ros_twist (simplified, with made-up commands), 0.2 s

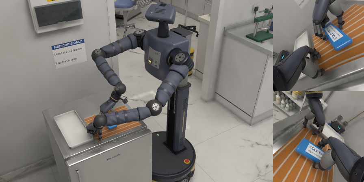R 514 40 35, 3 -1 -100, 100 -7 3, 57, tips 15 12 124, 24 83 125, 6 83 125, -10 43 56, -22 42 51. L 628 114 15, 0 -1 -100, 0 100 -1, 44, tips 15 -18 124, 24 -76 125, 6 -77 125, -10 -40 66, -21 -39 60. Base. Camera 1098 1313 1174, -45 -70 -55, -83 55 -3

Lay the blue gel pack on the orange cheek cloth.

right_twist: {linear: {x: -0.001, y: 0.002, z: -0.060}, angular: {x: 0.00, y: 0.00, z: 0.00}}
right_gripper: {position: 0.058}
right_thumb: {thumb_x: -0.002, thumb_y: -0.052, thumb_z: 0.003}
right_index: {index_x: 0.002, index_y: 0.028, index_z: 0.000}
right_middle: {middle_x: 0.000, middle_y: 0.031, middle_z: 0.003}
right_ring: {ring_x: 0.001, ring_y: -0.005, ring_z: 0.001}
right_little: {little_x: 0.000, little_y: 0.000, little_z: 0.000}
left_twist: {linear: {x: 0.000, y: 0.000, z: 0.000}, angular: {x: 0.00, y: 0.00, z: 0.00}}
left_gripper: {position: 0.045}
left_thumb: {thumb_x: -0.001, thumb_y: 0.006, thumb_z: 0.002}
left_index: {index_x: 0.000, index_y: 0.000, index_z: 0.000}
left_middle: {middle_x: 0.000, middle_y: 0.000, middle_z: 0.000}
left_ring: {ring_x: 0.000, ring_y: 0.000, ring_z: 0.000}
left_little: {little_x: 0.000, little_y: 0.000, little_z: 0.000}
cmd_vel: {linear: {x: 0.000, y: 0.000}, angular: {z: 0.00}}
